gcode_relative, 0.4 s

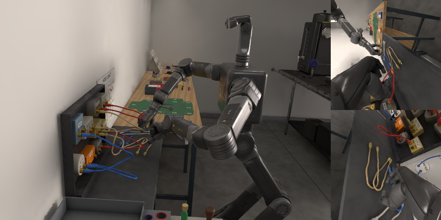R 465 -177 873, 15 -10 -98, 58 82 0, 10, tips 17 29 106, 18 65 108, 6 44 74, -10 40 66, -21 40 59. L 416 121 944, 71 -12 -70, 17 99 0, 10, tips 17 -30 107, 18 -65 108, 6 -44 74, -10 -40 66, -22 -39 60. Base. Camera 317 1442 1513, 2 -96 -29, -100 -4 4

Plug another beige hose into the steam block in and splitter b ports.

T1 G91 G1 X4.9 Y-4.6 Z-8.5 A0.1 B0.3 C-0.1 S10.4
T2 G91 G1 X0.1 Y1.8 Z-0.2 A0.0 B0.0 C0.0 S9.5
